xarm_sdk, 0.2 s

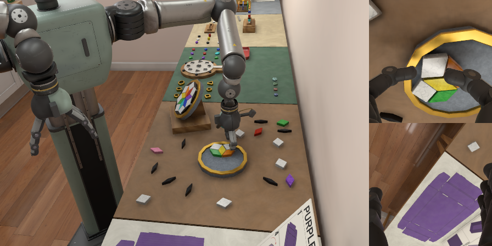R 398 -104 328, 0 0 -100, 0 100 0, 126, tips 0 -75 145, 23 74 147, 0 74 147, -23 74 147. L 367 444 41, 0 1 -100, 92 -39 0, 32, tips 0 25 129, 23 -101 130, 0 -24 131, -23 -102 130. Base. Camera 1191 -153 851, -73 37 -57, 50 86 -8
right.set_servo_cartesian([397.6, -103.5, 327.9, -179.9, -0.1, 179.9])
right.set_gripper_position(850)
right.move_thumb(0.0, -75.3, 145.1)
right.move_index(23.0, 73.6, 146.7)
right.move_middle(0.0, 73.6, 146.7)
right.move_ring(-23.0, 73.6, 146.7)
left.set_servo_cartesian([367.4, 444.4, 41.2, 180.0, -0.3, 67.3])
left.set_gripper_position(213)
left.move_thumb(0.0, 25.4, 128.6)
left.move_index(23.0, -101.4, 130.3)
left.move_middle(0.0, -24.0, 130.8)
left.move_ring(-23.0, -102.1, 129.5)
base.move(0.0, 0.0, 0.0)

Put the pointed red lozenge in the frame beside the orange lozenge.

right.set_servo_cartesian([397.6, -103.4, 327.9, -180.0, -0.1, 179.9])
left.set_servo_cartesian([361.6, 477.3, 47.6, 180.8, -0.2, 70.6])
left.move_thumb(0.0, 24.8, 128.6)
left.move_index(23.0, -102.1, 129.6)
left.move_middle(0.0, -23.5, 130.7)
left.move_ring(-23.0, -102.4, 129.0)
base.move(-0.1, 0.0, 0.0)
